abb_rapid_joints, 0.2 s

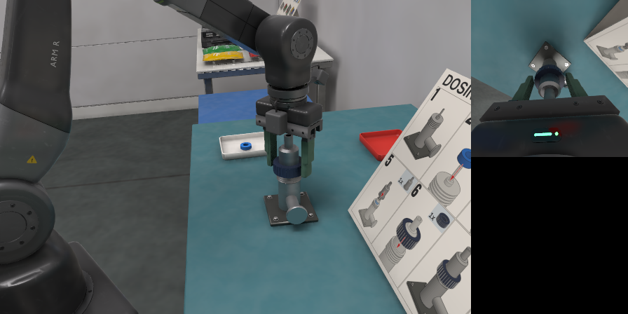R joints 7 31 92 0 57 -14, 506 -118 102, 0 0 -100, 13 -99 0, 66. Torso joints 441. Camera 16 -578 461, 56 70 -45, 76 -65 -7
MoveAbsJ [6.8,31.4,91.6,0.2,57.0,-14.5], vmax, fine, tool0;
g_MoveTo 66.0;
Set_torso [441.0];

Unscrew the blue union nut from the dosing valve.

MoveAbsJ [6.7,31.4,91.5,-0.1,57.4,13.3], vmax, fine, tool0;
